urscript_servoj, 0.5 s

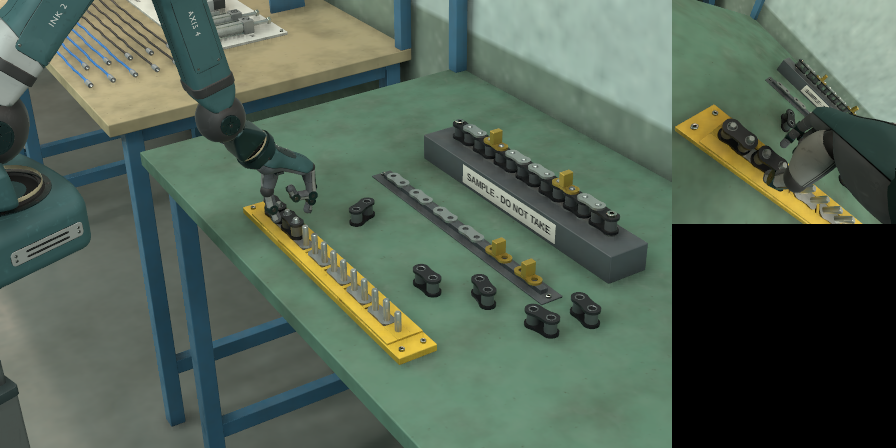R joints 16 35 132 -25 2, 501 -111 58, 1 2 -100, 95 -31 1, 26, tips 15 18 124, 15 75 126, 7 44 73. Torso joints 743. Base. Camera -571 -1299 950, 61 62 -50, 69 -72 -5
servoj([0.2821, 0.6098, 2.3115, -0.4326, 0.0407])
rq_move(185)
set_thumb([0.015, 0.018, 0.124])
set_index([0.015, 0.075, 0.126])
set_middle([0.007, 0.044, 0.073])
set_torso([0.743])
set_base([0.000, 0.000, 0.0000])

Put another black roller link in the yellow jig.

servoj([0.2656, 0.6684, 2.1955, -0.5609, -0.0489])
rq_move(183)
set_index([0.015, 0.076, 0.126])
set_middle([0.007, 0.044, 0.074])
set_base([0.000, 0.000, -0.0004])
